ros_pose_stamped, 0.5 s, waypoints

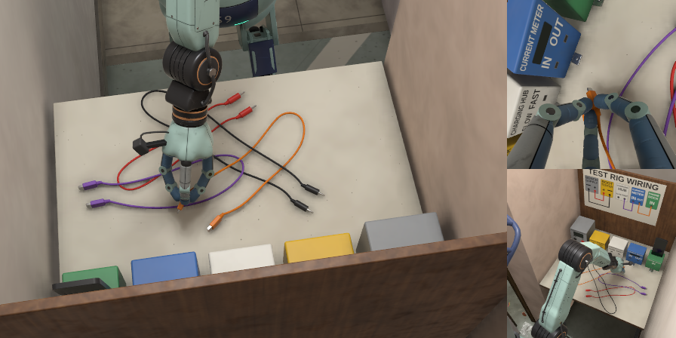R 541 -138 77, 55 -18 -82, -81 12 -57, 5, tips 0 -7 146, 12 5 147, -10 5 147. Base. Camera 1126 -98 1328, -44 6 -90, 16 99 -1
pose: {position: {x: 0.5412, y: -0.1377, z: 0.0765}, orientation: {x: -0.613, y: 0.730, z: -0.257, w: 0.158}}
gripper: {position: 0.0054}
thumb: {thumb_x: 0.0000, thumb_y: -0.0073, thumb_z: 0.1460}
index: {index_x: 0.0123, index_y: 0.0050, index_z: 0.1467}
middle: {middle_x: -0.0103, middle_y: 0.0049, middle_z: 0.1471}
base: {forward: 0.0000, left: 0.0000, turn_left: 0.000}

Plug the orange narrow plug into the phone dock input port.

pose: {position: {x: 0.5317, y: -0.1315, z: 0.1038}, orientation: {x: -0.500, y: 0.811, z: -0.264, w: 0.150}}
gripper: {position: 0.0244}
thumb: {thumb_x: 0.0000, thumb_y: -0.0192, thumb_z: 0.1460}
index: {index_x: 0.0175, index_y: 0.0096, index_z: 0.1466}
middle: {middle_x: -0.0182, middle_y: 0.0101, middle_z: 0.1462}
base: {forward: 0.0003, left: 0.0000, turn_left: 0.000}
